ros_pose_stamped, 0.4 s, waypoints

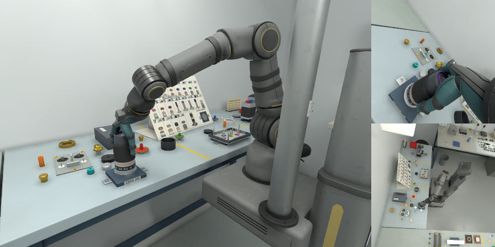R 292 386 90, 1 -1 -100, 99 17 1, 68, tips 13 -1 104, 20 80 105, 6 80 105. Base. Camera -224 598 314, 73 -62 -27, -65 -76 2
pose: {position: {x: 0.2916, y: 0.3861, z: 0.0903}, orientation: {x: 0.644, y: 0.765, z: -0.002, w: 0.008}}
gripper: {position: 0.0683}
thumb: {thumb_x: 0.0132, thumb_y: -0.0012, thumb_z: 0.1042}
index: {index_x: 0.0204, index_y: 0.0798, index_z: 0.1050}
middle: {middle_x: 0.0056, middle_y: 0.0796, middle_z: 0.1052}
base: {forward: 0.0000, left: 0.0000, turn_left: 0.000}

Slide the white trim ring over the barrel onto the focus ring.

pose: {position: {x: 0.2922, y: 0.3864, z: 0.1059}, orientation: {x: 0.644, y: 0.765, z: -0.001, w: 0.008}}
gripper: {position: 0.0731}
thumb: {thumb_x: 0.0132, thumb_y: -0.0034, thumb_z: 0.1042}
index: {index_x: 0.0203, index_y: 0.0829, index_z: 0.1049}
middle: {middle_x: 0.0056, middle_y: 0.0825, middle_z: 0.1050}
base: {forward: 0.0001, left: 0.0001, turn_left: 0.000}
